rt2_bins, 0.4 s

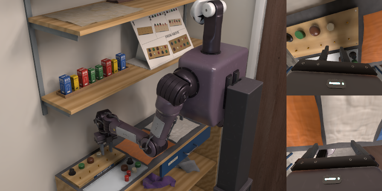R 392 -265 922, 0 0 -100, 0 -100 0, 110. L 523 171 902, 0 0 -100, -31 -95 0, 36. Base. Camera -575 1154 1966, 58 -68 -45, -76 -64 -1

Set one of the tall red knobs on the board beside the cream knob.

0 128 128 128 128 128 128 0 90 129 126 127 128 81 178 128 128 128
